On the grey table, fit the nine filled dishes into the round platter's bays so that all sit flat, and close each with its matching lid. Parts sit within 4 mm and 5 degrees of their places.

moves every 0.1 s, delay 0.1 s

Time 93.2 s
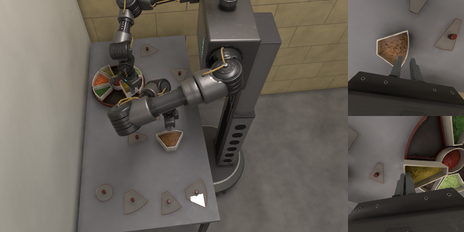C557 R445788474500600500430500572003e449695529 L494794422500600500487500599022e457704379

hold
hold
R499501503500501500500 L500506500
R498505507500502500500 L501514501500501500500
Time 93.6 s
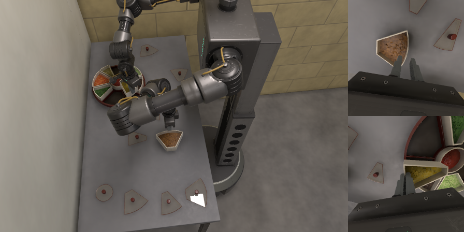C557 R445788474500600500431500572003e450695529 L493794422500600500488500599022e457704379

R499514507 L501524501
R499523504 L501530501500501500500
R500526501 L500527500
R500523500 L500520499
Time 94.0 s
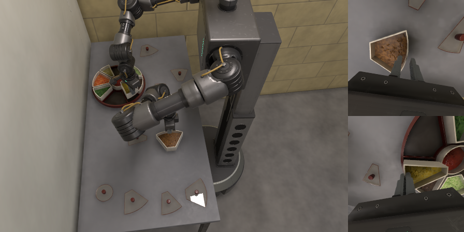C557 R444795476500600500432500573003e450699530 L494803423500600500489500599022e460711377

R501519500 L500510499
R500515500
R500511501
R500509501
